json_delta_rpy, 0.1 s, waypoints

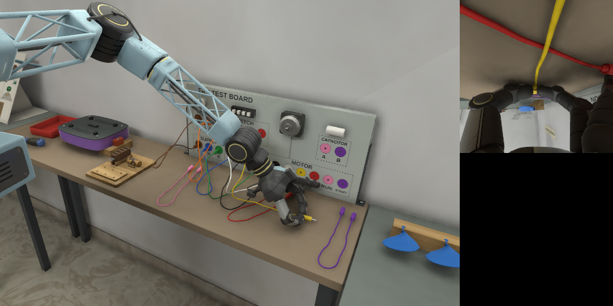R 630 -541 8, 6 -67 -74, 99 -4 11, 5, tips 0 -18 157, 30 125 157, 0 11 160, -30 124 157. Camera -171 -590 601, 84 29 -45, 34 -94 2

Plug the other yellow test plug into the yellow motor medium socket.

{"arm": {"position": {"x": 2.0, "y": 0.8, "z": -2.0}, "rotation": {"roll": 0.5, "pitch": 0.1, "yaw": -0.3}, "grip": 0.00, "thumb": {"thumb_x": 0.0, "thumb_y": 19.0, "thumb_z": -11.6}, "index": {"index_x": 0.0, "index_y": -8.4, "index_z": 6.8}, "middle": {"middle_x": 0.0, "middle_y": -29.6, "middle_z": -22.8}, "ring": {"ring_x": 0.0, "ring_y": -9.9, "ring_z": 8.0}}}
